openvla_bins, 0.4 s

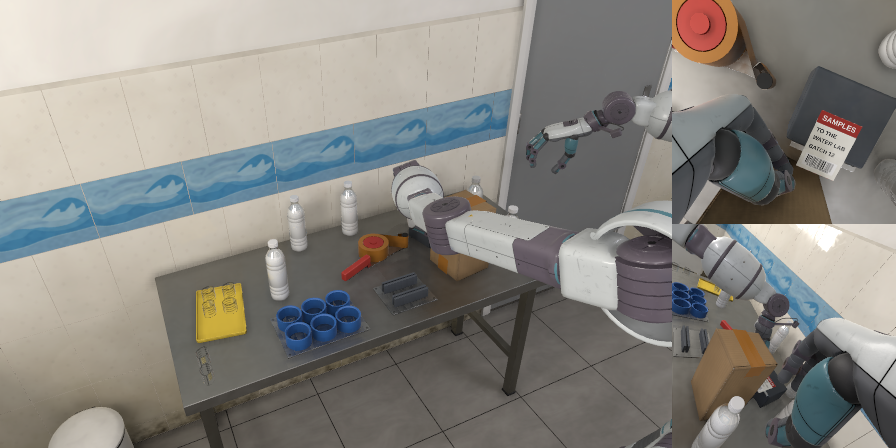R 646 -184 1625, -20 78 59, -94 -32 10, 48, tips 21 24 153, 29 92 154, 6 92 155. L 360 8 1824, 85 41 32, 52 -73 -45, 0, tips 21 -50 153, 25 -66 155, 9 -54 87. Base. Camera 1942, -5 -83 -55

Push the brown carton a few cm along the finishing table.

128 128 128 128 128 128 102 128 128 128 128 128 128 128 128 128 138 137 117 128 128 128 1 129 124 126 129 132 126 128 128 127 128 128 128
